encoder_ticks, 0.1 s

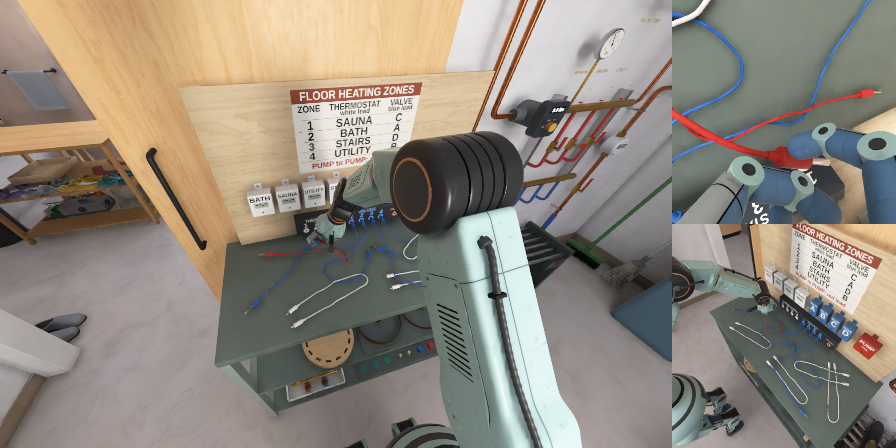R joints -1 28 95 30 34 -65, 583 85 124, 29 29 -91, 66 63 41, 21, tips 0 28 100, 13 4 134, -13 4 134. Torso joints 277. Base. Camera 53 186 685, 72 -21 -66, -29 -96 0
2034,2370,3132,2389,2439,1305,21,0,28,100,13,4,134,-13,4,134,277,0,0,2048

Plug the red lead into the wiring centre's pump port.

2077,2365,3132,2379,2438,1334,6,0,28,100,3,4,129,-3,2,129,277,0,0,2048
